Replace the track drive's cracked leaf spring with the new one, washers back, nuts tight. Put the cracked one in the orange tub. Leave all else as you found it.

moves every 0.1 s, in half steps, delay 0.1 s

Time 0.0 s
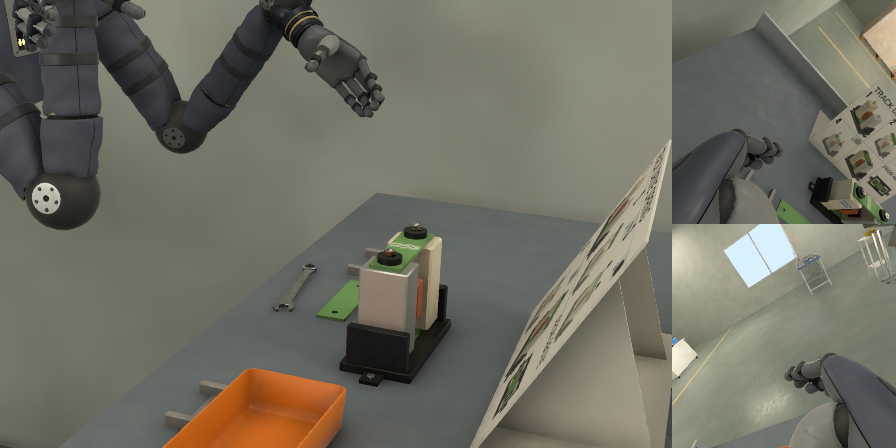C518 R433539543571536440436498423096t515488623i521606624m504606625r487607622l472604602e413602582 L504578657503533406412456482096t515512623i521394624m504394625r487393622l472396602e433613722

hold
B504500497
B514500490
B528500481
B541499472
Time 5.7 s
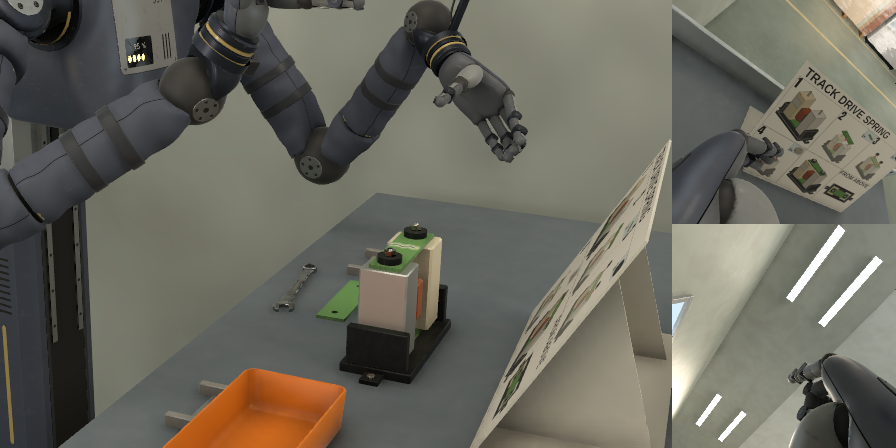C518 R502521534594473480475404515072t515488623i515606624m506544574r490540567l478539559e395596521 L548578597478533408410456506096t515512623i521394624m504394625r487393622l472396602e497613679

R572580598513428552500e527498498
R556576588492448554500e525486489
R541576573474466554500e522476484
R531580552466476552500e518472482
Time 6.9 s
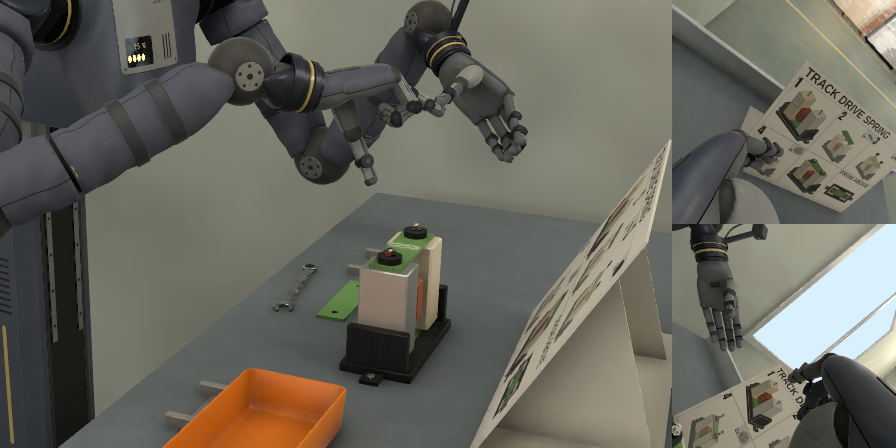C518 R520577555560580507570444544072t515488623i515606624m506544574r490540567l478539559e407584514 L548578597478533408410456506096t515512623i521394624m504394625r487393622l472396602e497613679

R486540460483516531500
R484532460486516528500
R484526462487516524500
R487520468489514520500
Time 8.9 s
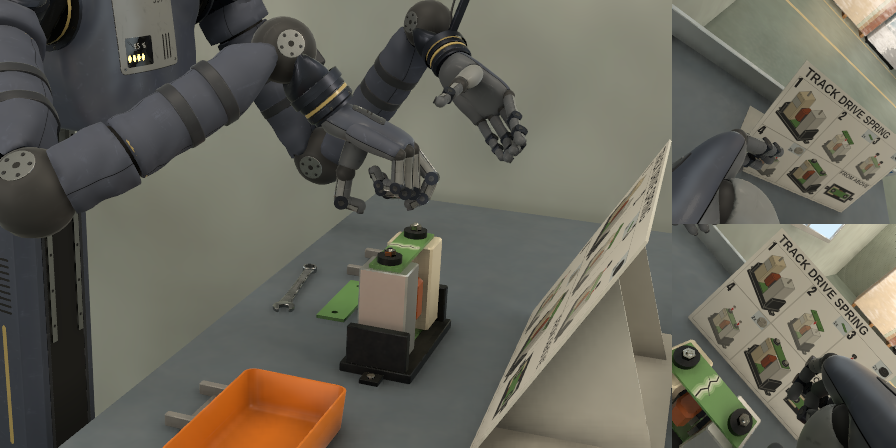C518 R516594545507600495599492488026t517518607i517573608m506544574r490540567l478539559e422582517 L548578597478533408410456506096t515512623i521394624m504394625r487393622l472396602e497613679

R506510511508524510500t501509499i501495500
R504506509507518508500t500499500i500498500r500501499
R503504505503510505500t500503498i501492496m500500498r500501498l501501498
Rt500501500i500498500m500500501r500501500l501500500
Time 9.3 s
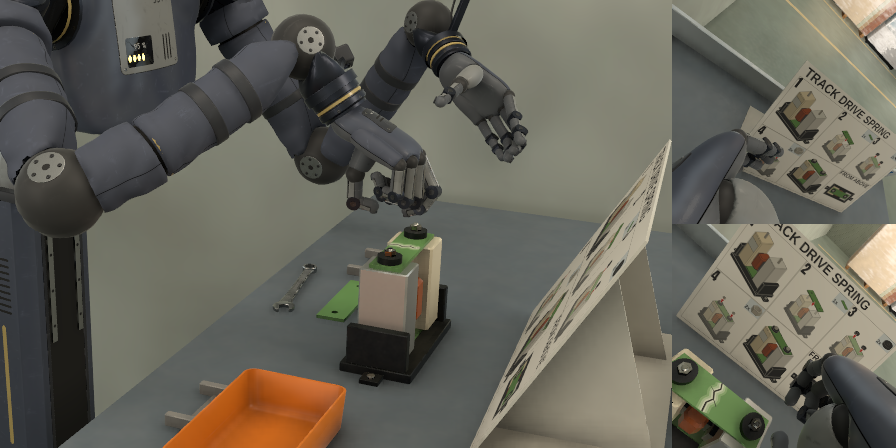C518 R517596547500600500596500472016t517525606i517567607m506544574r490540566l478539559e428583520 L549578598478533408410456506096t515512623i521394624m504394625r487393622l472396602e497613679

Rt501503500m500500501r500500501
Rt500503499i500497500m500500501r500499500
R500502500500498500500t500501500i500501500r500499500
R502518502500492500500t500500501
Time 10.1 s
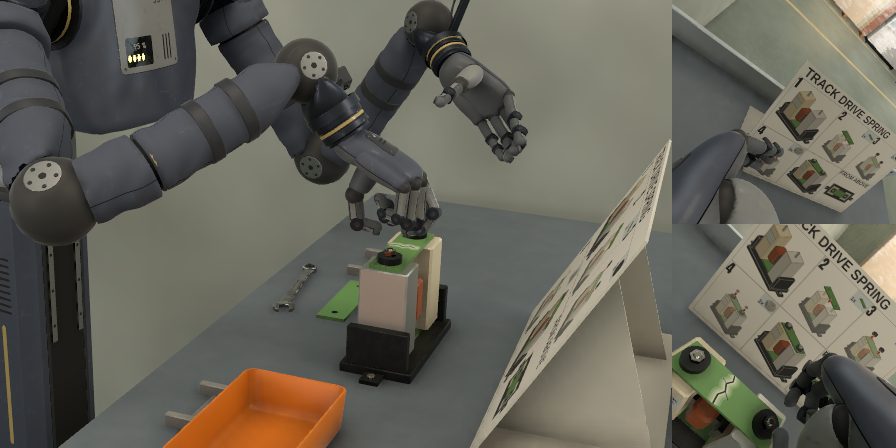C518 R517604548500600499598500479011t517528607i518566607m506543574r490540566l479539559e426585521 L549578597478533408410456506096t515512623i521394624m504394625r487393622l472396602e497613679

R500530502
R500516500
R500504500
hold
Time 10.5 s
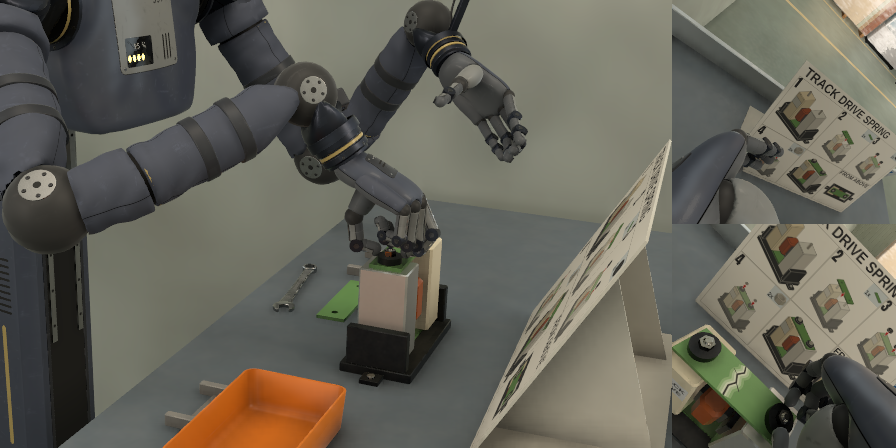C518 R517609548500600499598500481011t517528606i518566607m506543574r490540566l479539559e424588522 L548578598478533408410456506096t515512623i521394624m504394625r487393622l472396602e497613679

hold
R500500500i500499501
R502496500
hold
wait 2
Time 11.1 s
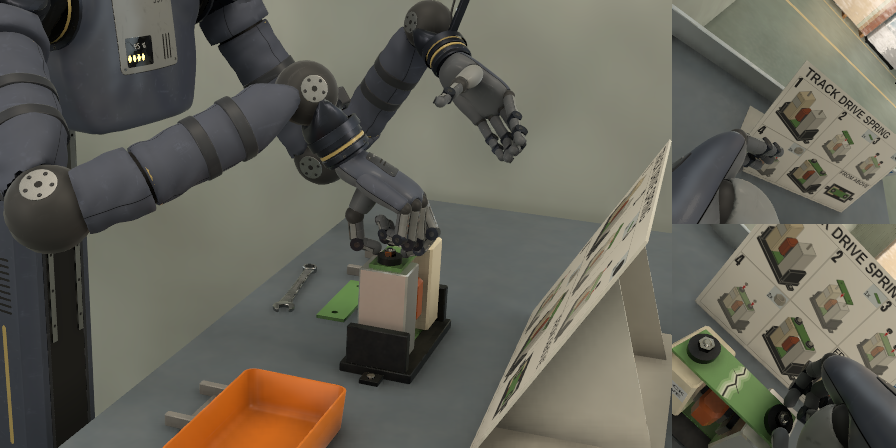C518 R518609548499600499598501481011t517528607i518565608m506543574r490540566l479539559e425588522 L549578597478533408410456506096t515512623i521394624m504394625r487393622l472396602e497613679

R489498487t500502499i500498499
R478500479t501505498i501495498m500500498r500501498l500500499
R482500496t500502499i500498499m500500501r500501500l500501500
R493500523t501505498i501495498m500500499r500501498l500501499
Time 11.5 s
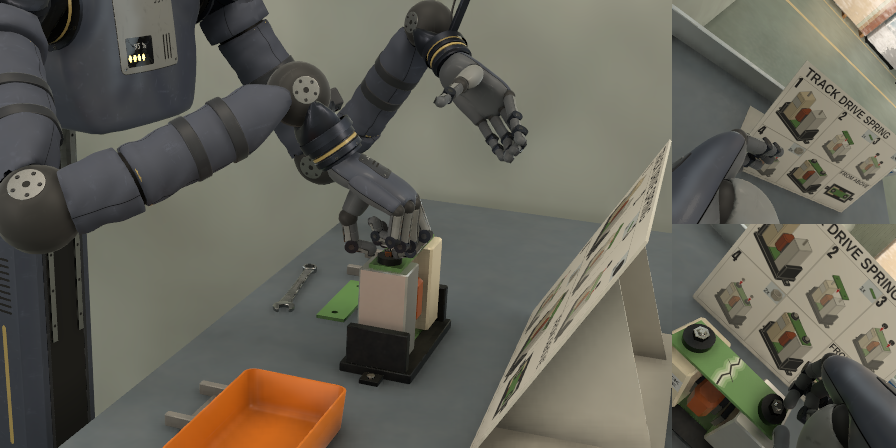C518 R515609546500600499598500481007t518531605i518562607m506543573r490540565l479539559e422588521 L549578597478533408410456506096t515512623i521394624m504394625r487393622l472396602e497613679

R506500538t500499501i500501501m500500501r500500501l500500501
R516502547
R527502543i500499500
R534500514 L502500511
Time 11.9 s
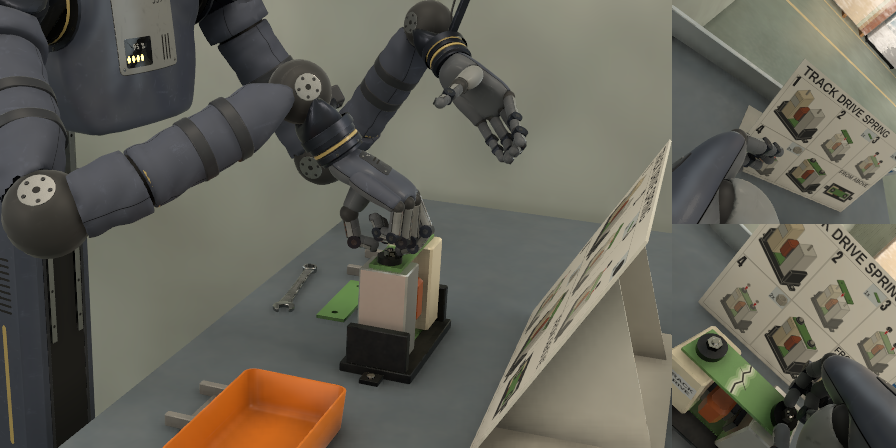C518 R517609551500600500598500481008t518531606i518564608m506543574r490540566l479539560e424589522 L548578597478533408410456506096t515512623i521394624m504394625r487393622l472396602e497613678

R522498482 L500498502
R504500462 L497500493
R493500459
R486502460
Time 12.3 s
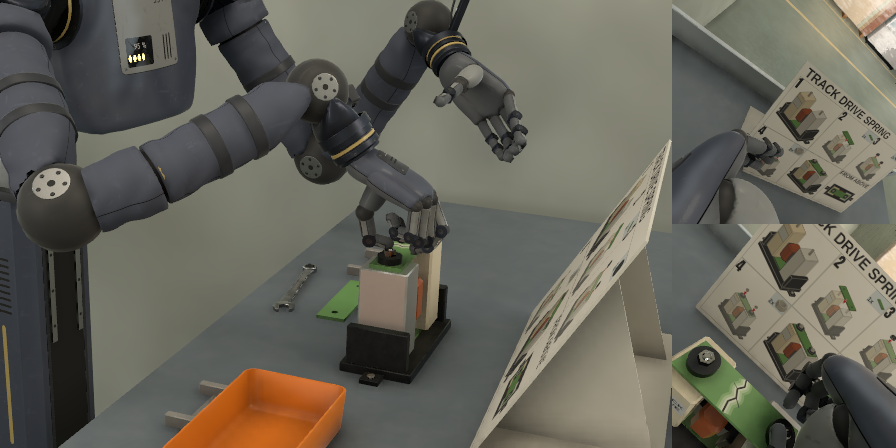C518 R521608549500600500598500482008t523530606i518564608m506543574r490540566l479539560e427588523 L548578598478533408410456506096t515512623i521394624m504394625r487393622l472396602e497613679

R474506468
R464506478500502500500t490501500 L502502492
R476504507 L500500490
R493500533t499500500 L498498500
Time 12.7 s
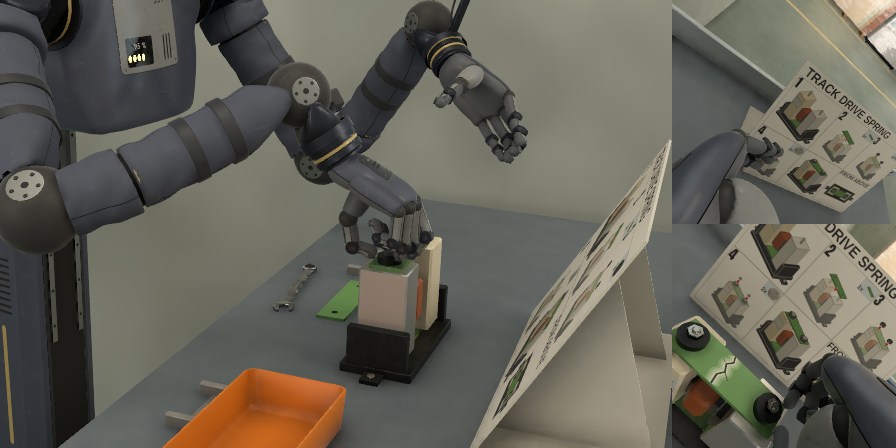C518 R515609544500600500598500480008t517530607i518564608m506543574r490540566l479539560e422588521 L549578597478533408410456506096t515512623i521394624m504394625r487393622l472396602e496613679

R506498546
R516500555t501500500
R529502543 L504500509
R533500509i501496499
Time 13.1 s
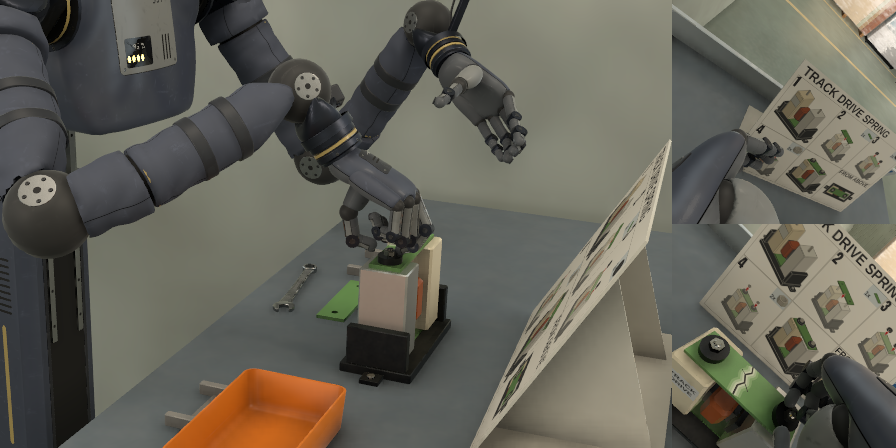C518 R517609552500600500598500480009t517530607i517565608m506543574r490540566l479539560e424589523 L548578597478533408410456506096t515512623i521394624m504394625r487393622l472396602e497613678

R521500478i500499500e511488496
R504500462 L497500493
R493500459
R486500460
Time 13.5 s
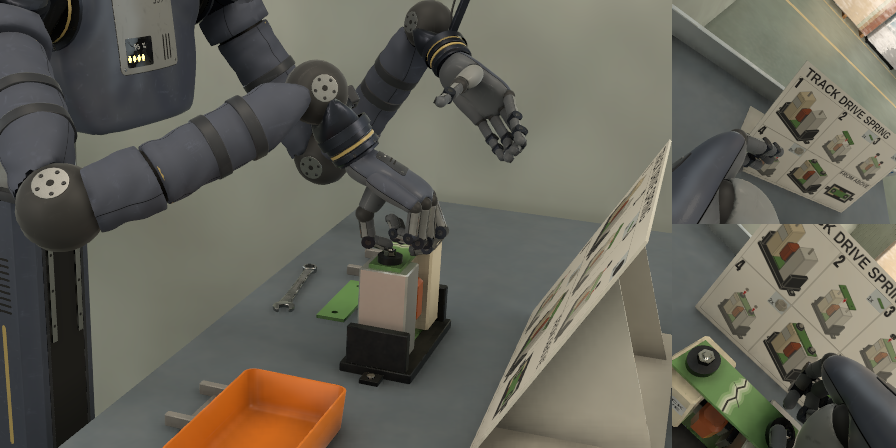C518 R520609549500600500598500481009t522529607i518563608m506543574r490540566l479539560e427588523 L548578598478533408410456506096t515512623i521394624m504394625r487393622l472396602e497613679

R474502468t494502499
R467502484t493504498 L500502492
R476502515
R494498536t499500500 L499498504
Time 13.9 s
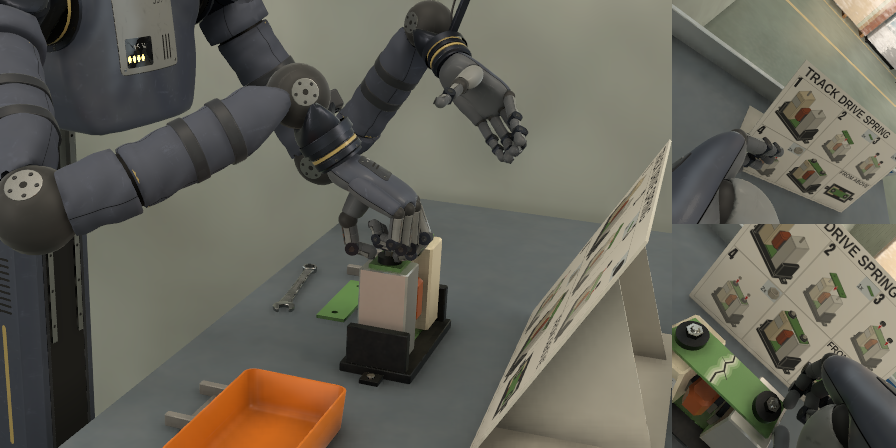C518 R515609544500600500598500481008t517531606i518564608m506543574r490540566l479539560e421587520 L548578597478533408410456506096t515512623i521394624m504394625r487393622l472396602e497613678

R507498543t501500500
R514500540
R523502526i501496498
R531500501
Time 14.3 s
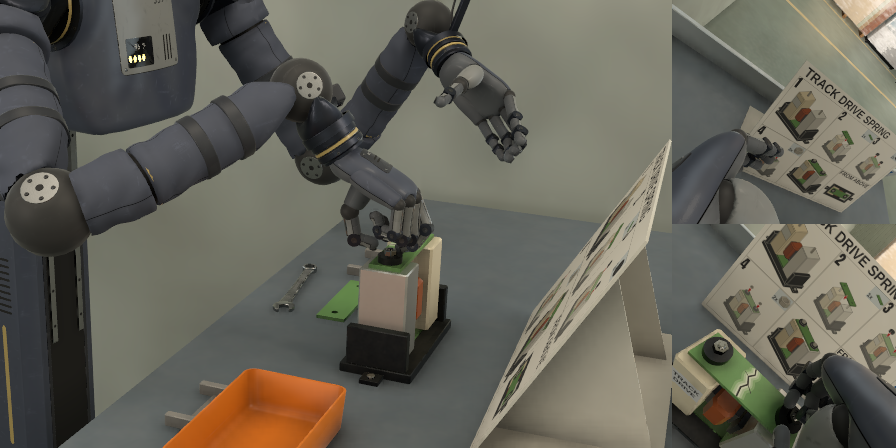C518 R517609552500600500598500481008t517531606i517564608m506543574r490540566l479539560e424589522 L549578597478533408410456506096t515512623i521394624m504394625r487393622l472396602e497613678

R523498480
R507500467
R494500462
R487500458t497501500
